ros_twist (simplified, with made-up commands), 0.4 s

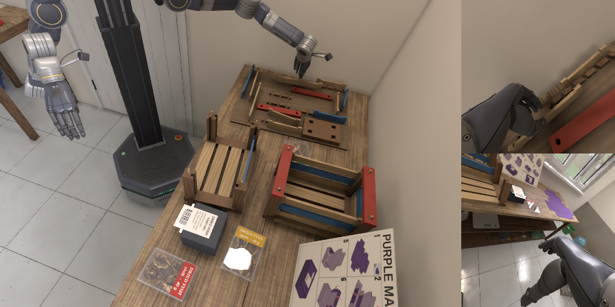R 357 -234 194, 0 0 -100, 100 0 0, 96, tips 15 -12 123, 21 106 124, 4 106 125, -13 107 122, -28 104 102. L 273 761 78, 0 0 -100, 68 -73 0, 18, tips 15 -30 125, 21 -63 126, 4 -64 126, -13 -65 122, -27 -66 110. Base. Camera 1102 -83 826, -54 31 -78, 43 90 6

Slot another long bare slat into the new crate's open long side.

right_twist: {linear: {x: 0.000, y: 0.000, z: 0.000}, angular: {x: 0.00, y: 0.00, z: 0.00}}
right_gripper: {position: 0.096}
right_thumb: {thumb_x: 0.000, thumb_y: 0.000, thumb_z: 0.000}
right_index: {index_x: 0.000, index_y: 0.000, index_z: 0.000}
right_middle: {middle_x: 0.000, middle_y: 0.000, middle_z: 0.000}
right_ring: {ring_x: 0.000, ring_y: 0.000, ring_z: 0.000}
right_little: {little_x: 0.000, little_y: 0.000, little_z: 0.000}
left_twist: {linear: {x: 0.000, y: 0.000, z: -0.084}, angular: {x: 0.02, y: 0.00, z: 0.00}}
left_gripper: {position: 0.019}
left_thumb: {thumb_x: 0.000, thumb_y: 0.000, thumb_z: 0.000}
left_index: {index_x: 0.000, index_y: 0.000, index_z: 0.000}
left_middle: {middle_x: 0.000, middle_y: 0.000, middle_z: 0.000}
left_ring: {ring_x: 0.000, ring_y: 0.000, ring_z: 0.000}
left_little: {little_x: 0.000, little_y: 0.000, little_z: 0.000}
cmd_vel: {linear: {x: 0.000, y: 0.000}, angular: {z: 0.000}}
